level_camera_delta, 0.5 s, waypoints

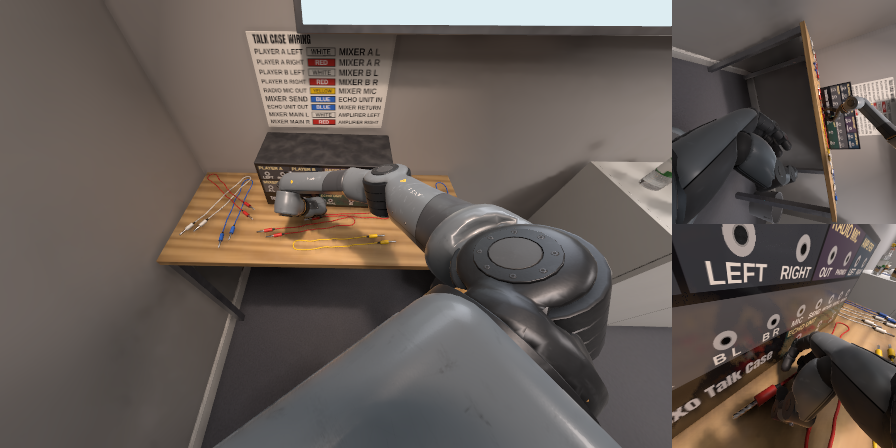R -91 676 592, -17 92 36, 92 2 39, 12, tips 17 27 108, 26 66 109, 6 44 75, -13 41 67. L -142 703 -124, 70 -19 69, 54 -49 -68, 24, tips 16 -27 124, 25 -67 125, 6 -67 125, -14 -67 121. Base. Head -32 52. Camera 1490, 0 79 61, 100 0 0

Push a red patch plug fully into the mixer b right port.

R498513500500502500501t500500499i500500500m500500500r500500500 L500500500500500500501i500500500m500500500r500500500 B500500500
